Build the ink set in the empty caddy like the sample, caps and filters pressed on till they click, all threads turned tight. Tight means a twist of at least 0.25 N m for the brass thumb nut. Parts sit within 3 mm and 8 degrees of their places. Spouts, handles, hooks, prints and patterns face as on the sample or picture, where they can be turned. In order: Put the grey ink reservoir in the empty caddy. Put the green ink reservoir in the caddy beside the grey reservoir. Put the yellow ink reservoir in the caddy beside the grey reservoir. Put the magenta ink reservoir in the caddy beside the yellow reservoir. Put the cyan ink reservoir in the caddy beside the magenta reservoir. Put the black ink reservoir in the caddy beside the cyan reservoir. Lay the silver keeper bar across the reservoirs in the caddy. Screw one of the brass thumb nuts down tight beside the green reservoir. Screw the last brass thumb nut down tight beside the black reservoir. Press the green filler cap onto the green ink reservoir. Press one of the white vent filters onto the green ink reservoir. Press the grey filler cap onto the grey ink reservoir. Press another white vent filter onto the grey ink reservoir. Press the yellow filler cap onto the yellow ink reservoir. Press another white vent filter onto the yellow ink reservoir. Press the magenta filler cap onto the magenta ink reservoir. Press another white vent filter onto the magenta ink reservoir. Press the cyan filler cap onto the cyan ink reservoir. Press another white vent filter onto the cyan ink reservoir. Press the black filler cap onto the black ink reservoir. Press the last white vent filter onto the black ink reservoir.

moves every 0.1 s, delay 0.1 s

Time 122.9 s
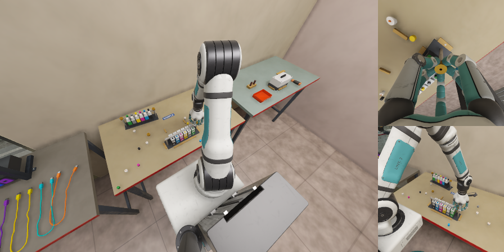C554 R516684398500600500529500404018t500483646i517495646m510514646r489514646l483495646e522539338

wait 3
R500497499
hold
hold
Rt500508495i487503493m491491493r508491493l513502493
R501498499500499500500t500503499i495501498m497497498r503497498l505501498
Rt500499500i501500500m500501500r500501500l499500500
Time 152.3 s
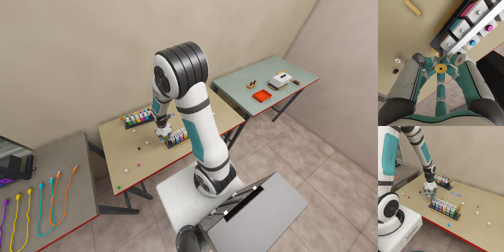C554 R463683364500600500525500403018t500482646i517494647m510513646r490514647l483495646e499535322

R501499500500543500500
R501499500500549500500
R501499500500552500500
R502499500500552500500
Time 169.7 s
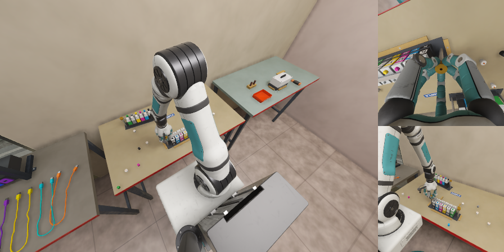C554 R463684365500600500430501572019t500483646i517495646m512514646r490514646l484494646e499536322

R501499500500554500500
R501499500500553500500i479505486l521509486
R501499500500552501500
R502499500501552501500
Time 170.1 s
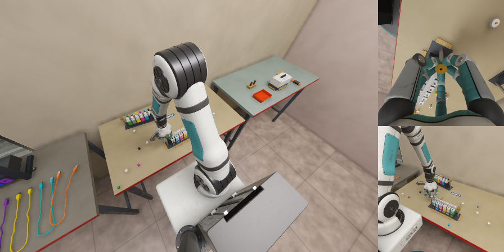C554 R463684364500600499502501600019t500483646i516495646m512514646r490514646l484494646e499536322

R502498500501552500500
R501498500500551500500
R502499500500551500500
R502499500500552500500
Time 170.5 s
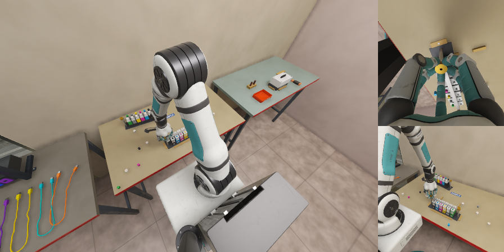C554 R463684364500600500578500563019t500483646i516495646m512514646r490514646l484495646e499536322

R502499500500552500500
R502499500500552501500
R502499500500552500500
R502499500500551500500m482483485l521510486
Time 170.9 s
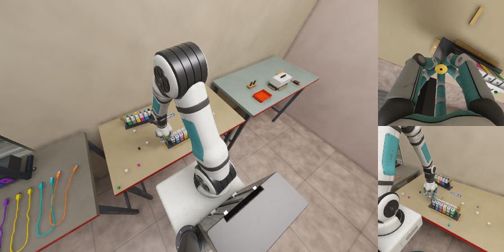C554 R463684365500600500600500491019t500483646i516495646m512514646r490514646l484495646e499536322

R501499500500547500500
R502498499501541500500
R502498499501527500500
hold
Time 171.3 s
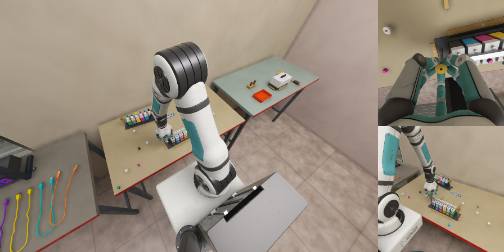C554 R463684364500600501578500438019t500483646i516495646m511514646r490514646l483495646e499536322

hold
hold
Rt500510495i487503493m489489492r508487492l513506493
R501499500500499500500t500502499i498501499m498498499r502498499l502501499
Rt500499500i501500500m500501500r500501500l499500500
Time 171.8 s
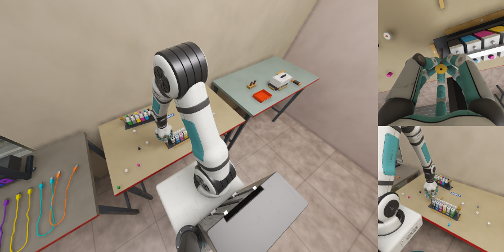C554 R463684364500600500577500437019t500483647i517495646m512514647r490514647l483495647e499536322

R501499500500499500500
R501499500500499500500t500499499m500500499r500500499l500500499
R501499499500496500500i500499499m500500499r500500499l499500499
R502499499500484500500t500496499i503498499m502503499r498503499l496499499
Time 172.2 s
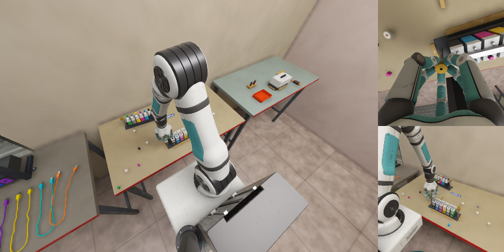C554 R463684364500600500579500439024t500481646i519495646m513516647r489516647l481494646e499536322

R502499500500471500500t500495500i505498500m502504500r497504500l495499500
R501499500500460500500i505498500r497503500l496499500
R501499500500452500500i503499501l498499501
R501499500500449500500i500500501m500501500
